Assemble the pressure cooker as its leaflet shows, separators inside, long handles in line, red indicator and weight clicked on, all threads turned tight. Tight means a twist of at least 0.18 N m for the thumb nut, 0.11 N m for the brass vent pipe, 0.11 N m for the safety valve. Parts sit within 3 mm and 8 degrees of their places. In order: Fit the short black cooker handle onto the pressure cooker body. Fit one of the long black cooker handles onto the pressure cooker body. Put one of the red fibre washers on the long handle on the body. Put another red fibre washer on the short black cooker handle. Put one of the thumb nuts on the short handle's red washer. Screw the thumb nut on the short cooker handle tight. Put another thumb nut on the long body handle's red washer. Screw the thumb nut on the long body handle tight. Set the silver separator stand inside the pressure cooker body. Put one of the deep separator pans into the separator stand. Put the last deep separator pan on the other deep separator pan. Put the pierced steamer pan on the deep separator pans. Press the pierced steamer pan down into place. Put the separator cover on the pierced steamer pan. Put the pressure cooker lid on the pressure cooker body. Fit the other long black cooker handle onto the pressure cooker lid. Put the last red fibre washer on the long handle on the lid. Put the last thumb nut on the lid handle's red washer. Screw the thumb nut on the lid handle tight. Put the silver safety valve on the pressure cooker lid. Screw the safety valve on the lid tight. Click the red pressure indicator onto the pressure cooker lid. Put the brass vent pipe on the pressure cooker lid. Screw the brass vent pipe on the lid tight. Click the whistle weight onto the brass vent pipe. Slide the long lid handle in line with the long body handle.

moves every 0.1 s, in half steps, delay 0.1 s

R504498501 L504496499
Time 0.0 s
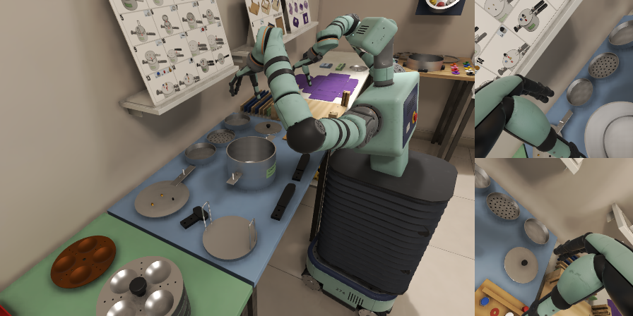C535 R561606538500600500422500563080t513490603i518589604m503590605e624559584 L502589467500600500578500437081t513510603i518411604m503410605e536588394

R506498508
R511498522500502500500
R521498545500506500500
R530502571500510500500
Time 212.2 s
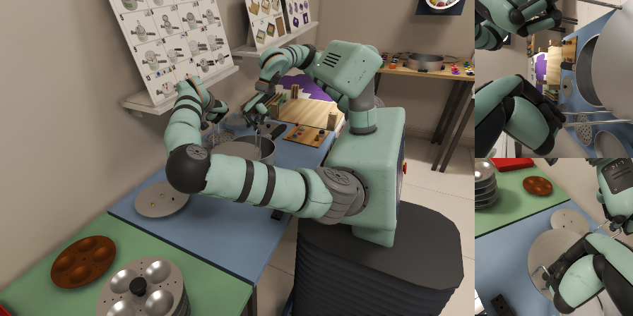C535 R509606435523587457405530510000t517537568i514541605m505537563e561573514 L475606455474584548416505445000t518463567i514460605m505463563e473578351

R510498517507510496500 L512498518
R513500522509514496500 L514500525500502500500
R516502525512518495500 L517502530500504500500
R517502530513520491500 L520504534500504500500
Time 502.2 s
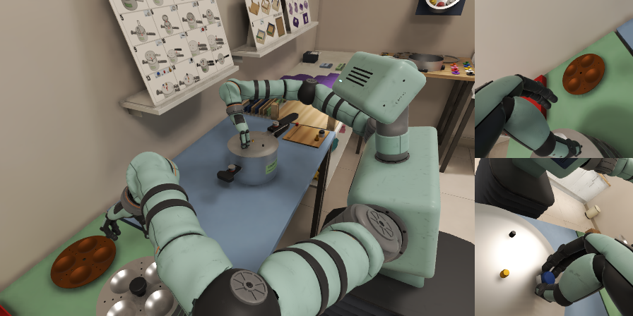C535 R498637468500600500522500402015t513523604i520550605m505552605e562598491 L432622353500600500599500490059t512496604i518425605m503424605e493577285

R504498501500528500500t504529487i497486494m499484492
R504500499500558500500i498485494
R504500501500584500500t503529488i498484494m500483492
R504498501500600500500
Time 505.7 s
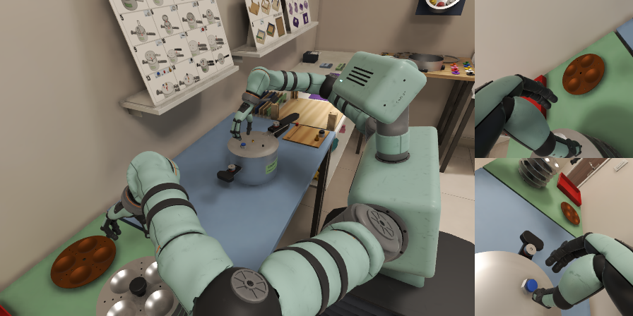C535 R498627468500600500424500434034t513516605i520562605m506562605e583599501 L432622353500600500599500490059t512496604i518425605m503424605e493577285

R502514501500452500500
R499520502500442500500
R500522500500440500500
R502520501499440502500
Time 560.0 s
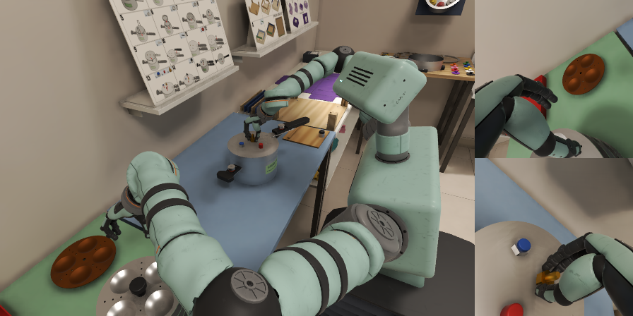C535 R506636477500600500427500568016t513523604i520551606m505552606e589572494 L432622353500600500599500490059t512496604i518425605m503424605e493577285

R504498501500508500500t501514496i499494498m500494497
R502498501498544499500
R502500501498582499500
R502500501501598498500
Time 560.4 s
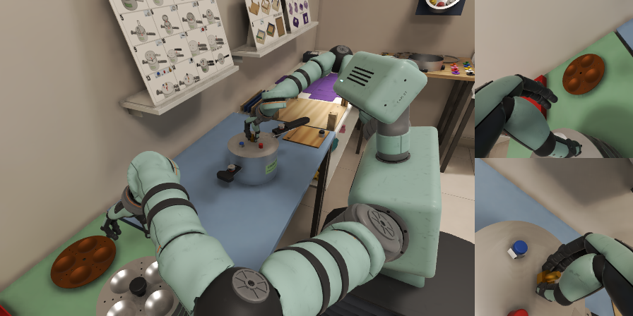C535 R507637477500600499453501588015t513524604i520551605m505552605e581570490 L432621353500600500599500490059t512496604i518425605m503424605e493577285

R502498501502602499500
R502498501502602499500
R504500501502602501500
R504500501502602501500
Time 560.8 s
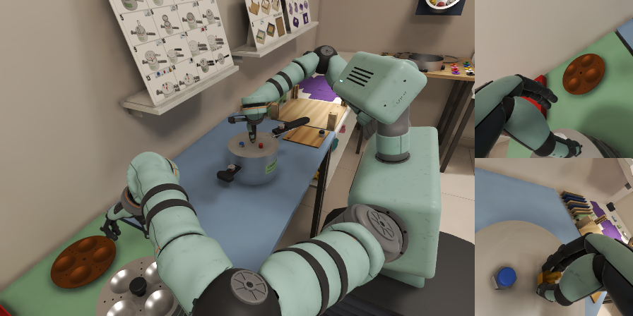C535 R507637477499600500538500593015t512524604i520550605m505553605e566568481 L432622353500600500599500490059t512496604i518425605m503424605e493577285

R504498501501602498500
R502498499500602500500
R502500499500602500500
R504498499500600500500
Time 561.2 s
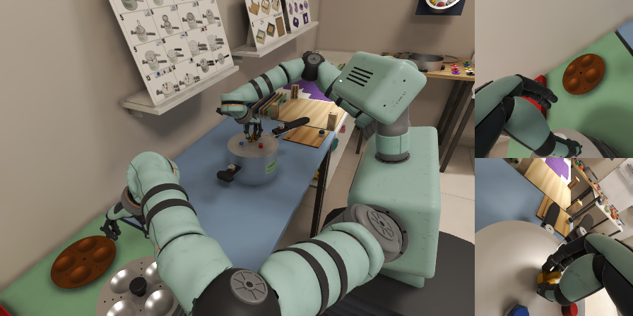C535 R507637477500600500588500548015t512524604i520551605m505553605e556573475 L432622353500600500599500490059t512496604i518425605m503424605e493577285

R504498499500600500500
R502498501500600500500
R502498499500600500500t503512497
R504500499498600499500
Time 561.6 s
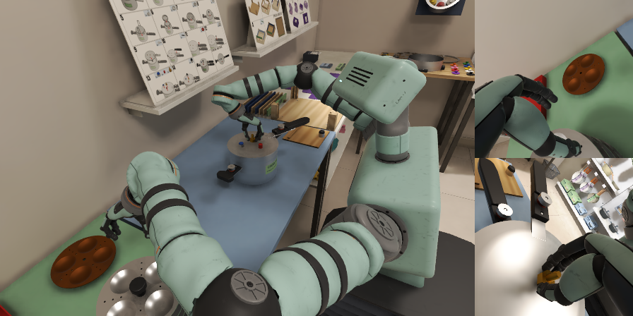C535 R507637477500600500596500472015t512524604i520551605m505553605e555581479 L432622353500600500599500490059t512496604i518425605m503424605e493577285

R506498502498600499500e533560555
R506498502500602500500
R506500502500602500500
R506500502500600500500
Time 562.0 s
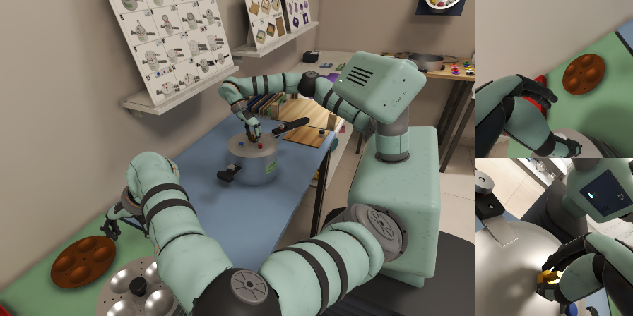C535 R507637477501600501540500409015t512525604i520551605m505553605e565593492 L432622353500600500599500490059t512496604i518425605m503424605e493577285

R504498499500600500500
R504498501499602502500
R504496501499596502500
R504494499498558501500
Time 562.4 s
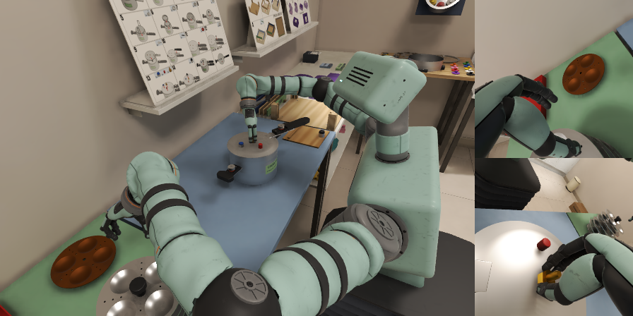C535 R507637477501600501475501403015t512525604i520551605m505553605e581601501 L432622353500600500599500490059t512496604i518425605m503424605e493577285

R504496499497520503500
hold
hold
hold
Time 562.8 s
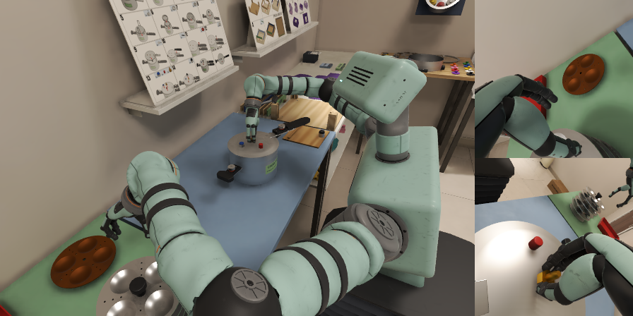C535 R507637477500600499467499406015t513525604i520551605m505553605e584602502 L432622353500600500599500490059t512496604i518425605m503424605e493577285

hold
Rt501506499i499497499m500496499
Rt500499500i500499500m500499500
Ri500501500m500501500
Rt500499500i500502500m500502500
Rt500498500i500503500m500503500
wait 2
Rt501500500i500503500
R502494501502476501500t500497500i500506500m500504500
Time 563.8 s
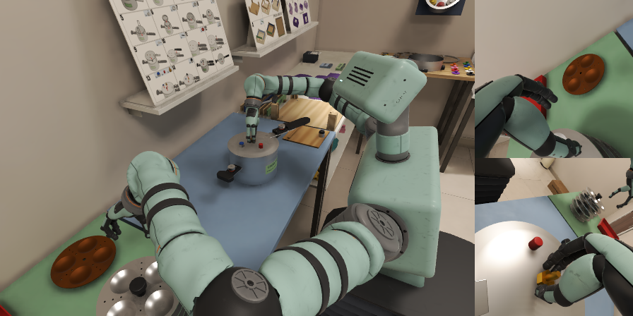C535 R507637477500600499467499406022t512521605i521555606m505557606e584602502 L432622353500600500599500490059t512496604i518425605m503424605e493577285

R502486501502436501500t500495500i500508500m500506500
R502482501500410500500t500495500
R501480498500402500500
R501484496500400500500
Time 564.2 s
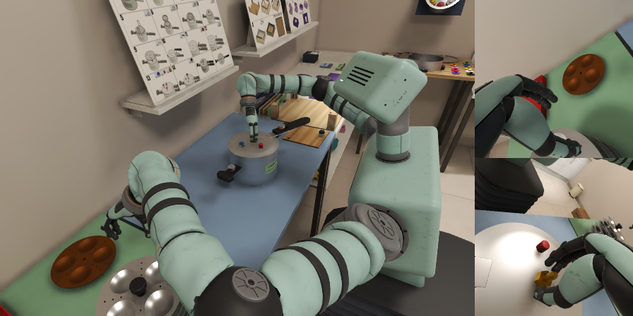C535 R507634477500600499527500404033t512517605i521563606m505562606e570596495 L432622353500600500599500490059t512496604i518425605m503424605e493577285

R503490497502400501500m500500499
R502494499502400501500
R502496499502400501500
R504496499502400501500e458438433 Le496498507
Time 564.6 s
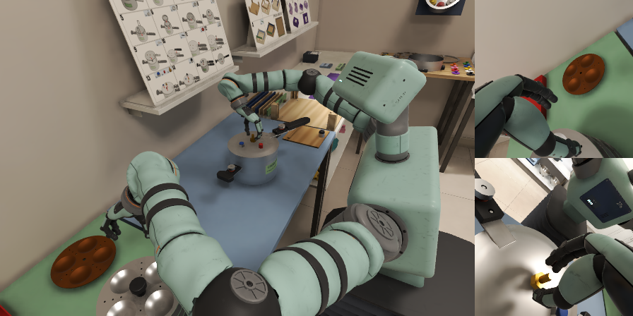C535 R507633477500600499581500441034t513516605i521563606m505562605e557583482 L432622353500600500599500490059t512496604i518425605m503424605e493577285

R504496501502400501500
R504496501502398501500
R506498502502398501500
R506498502502400501500
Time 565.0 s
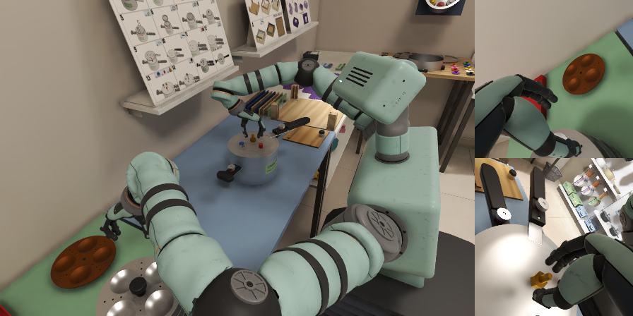C535 R507633477500600499597500524034t513516605i521563606m505562605e555572474 L432622352500600500599500490059t512496604i518425605m503424605e493577285

R503498503502400501500
R502496501502400501500
R502496501499402502500
R504498501499402502500
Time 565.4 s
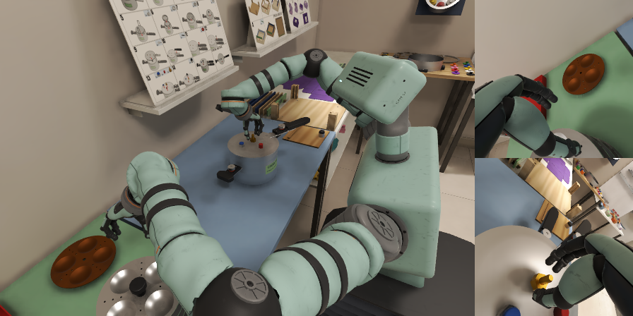C535 R507633477500600500561500580034t513516605i521563606m505562605e563566476 L432622353500600500599500490059t512496604i518425605m503424605e493577285

R504498501500402500500
R502500501500402500500e557504543
R502506501498402501500
R504512501498402501500
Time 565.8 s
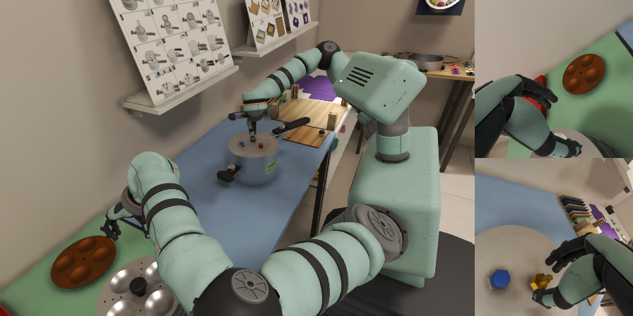C535 R506634477500600500479500598034t513516605i521563606m505562605e576566485 L432622352500600500599500490059t512496604i518425605m503424605e493577285

R504516501499402502500
R504512501499426502500t500505500i499493500m500495500
R504504501498466501500
R502498501t500505500
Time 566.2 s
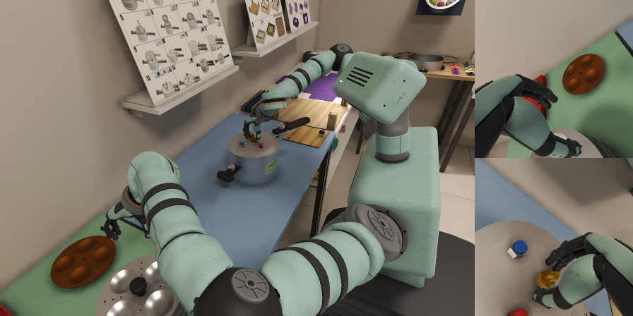C535 R507637477500600501432499574030t513518605i520560606m505560605e587570492 L432621353500600500599500490059t512496604i518425605m503424605e493577285

Rt500505500i500493499m500495500
Rt500504500i500493500m500496500
R502498501500500500500t500499500m500495500
Rt500499500i500495500m500495500
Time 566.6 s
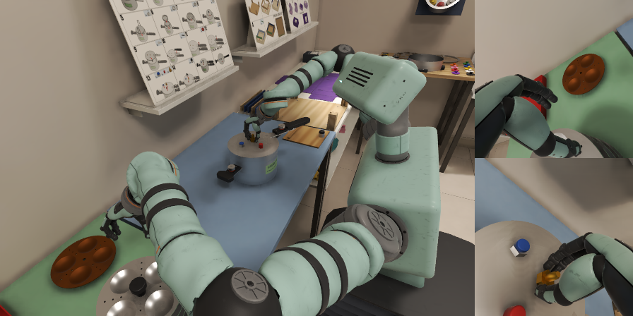C535 R507636477500600500432500573019t512522605i520552606m505554605e587570493 L432622353500600500599500490059t512496604i518425605m503424605e493577285

Ri500500499m500495500
Rm500495500
Rt501505499i500496499m500500499
Rt501509498i499493499m500498499
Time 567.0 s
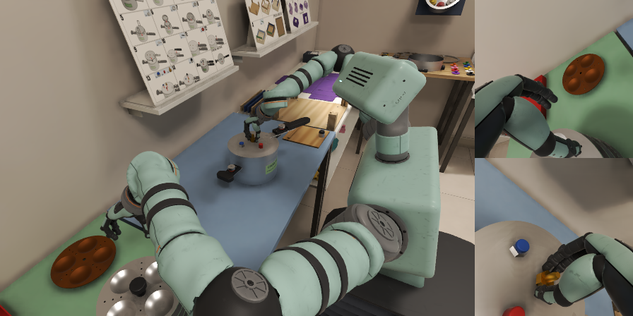C535 R506637477500600500432500573018t512521605i520552605m505551606e587570493 L432622353500600500599500490059t512496604i518425605m503424605e493577285

Rt501509498i499494499
R504498499500524500500t501509498i499494498m500496498
R504500501500566500500t501509498
R502500501500592500500t501510498i499493498
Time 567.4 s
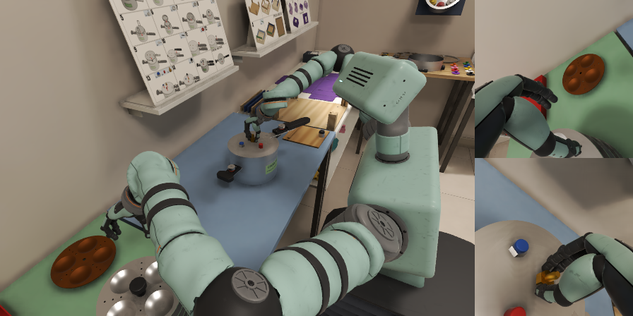C535 R507637477500600500443500582016t513522604i521551606m506551605e582569490 L432621353500600500599500490059t512496604i518425605m503424605e493577285

R502498499501600498500t501511497
R502498501501602498500t502512497i498493498m499495498
R504500501502602499500t503513497
R504498499502602501500
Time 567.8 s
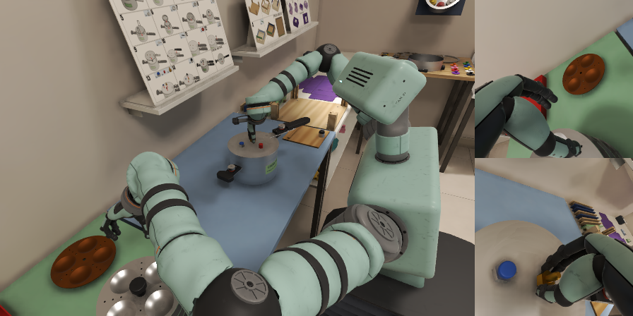C535 R507637477500600499516501599015t512523604i520549605m505552605e566567480 L432622353500600500599500490059t512496604i518425605m503424605e493577285

R504498499500602500500
R504498499500602500500
R502500499500600500500
R502498499501600498500
